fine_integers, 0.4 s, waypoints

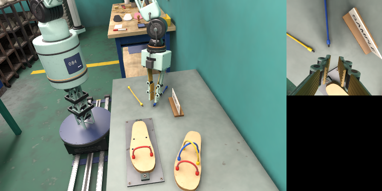R 808 5 874, 1 -18 -98, 100 0 1, 24. Base. Camera 1294 -630 1465, -54 61 -59, 79 61 -9
80838,475,87442,21162,21238,-1803,2374,0,0,0

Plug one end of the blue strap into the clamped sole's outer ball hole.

78059,4947,83416,19558,23724,-885,2374,0,-4,-1
